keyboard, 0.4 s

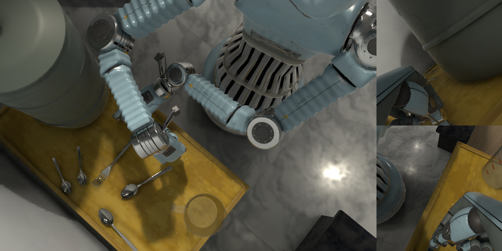R -55 1007 171, -35 67 66, 52 72 -46, 0, tips 18 82 126, 18 97 127, 7 71 80, -9 62 65, -21 61 56. L -186 1072 251, -16 99 -2, 83 15 55, 12, tips 16 -64 127, 16 -114 127, 6 -70 81, -9 -63 72, -21 -61 63. Camera 1091, 1 98 19, 100 -1 0

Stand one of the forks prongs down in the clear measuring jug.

R> d1 r7 s2 thumb 0 2 -1 index 0 -2 0 middle 0 1 -1 ring 1 0 -4 little -2 1 -5 L> a1 r10 w1
